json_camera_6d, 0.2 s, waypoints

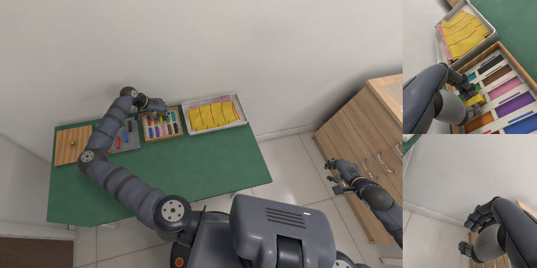R 524 158 859, -2 32 95, 6 -95 32, 25, tips 15 27 125, 21 67 125, 4 67 125, -12 67 121, -28 69 109. L -200 -78 1048, -3 48 88, -96 22 -15, 9, tips 15 -33 124, 24 -58 126, 7 -58 125, -10 -43 56, -22 -42 51. Base. Camera 924, 3 -47 -88
{"right": {"position": [0.524, 0.158, 0.859], "rotation": [-0.998, -0.062, -0.003, 0.058, -0.947, 0.317], "gripper": 0.025, "thumb": [0.015, 0.027, 0.125], "index": [0.021, 0.067, 0.125], "middle": [0.004, 0.067, 0.125], "ring": [-0.012, 0.067, 0.121], "little": [-0.028, 0.069, 0.109]}, "left": {"position": [-0.200, -0.078, 1.048], "rotation": [0.266, 0.851, -0.453, -0.964, 0.221, -0.151], "gripper": 0.009, "thumb": [0.015, -0.033, 0.124], "index": [0.024, -0.058, 0.126], "middle": [0.007, -0.058, 0.125], "ring": [-0.010, -0.043, 0.056], "little": [-0.022, -0.042, 0.051]}, "base": [0.000, 0.000, 0.000]}

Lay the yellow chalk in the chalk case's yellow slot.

{"right": {"position": [0.524, 0.158, 0.859], "rotation": [-0.997, -0.073, 0.004, 0.071, -0.946, 0.315], "gripper": 0.025, "thumb": [0.015, 0.026, 0.124], "index": [0.021, 0.067, 0.125], "middle": [0.004, 0.067, 0.125], "ring": [-0.012, 0.067, 0.121], "little": [-0.028, 0.069, 0.109]}, "left": {"position": [-0.200, -0.077, 1.050], "rotation": [0.266, 0.851, -0.453, -0.964, 0.221, -0.151], "gripper": 0.000, "thumb": [0.017, -0.045, 0.120], "index": [0.023, -0.051, 0.124], "middle": [0.006, -0.053, 0.123], "ring": [-0.011, -0.043, 0.056], "little": [-0.021, -0.041, 0.051]}, "base": [0.000, 0.000, 0.000]}
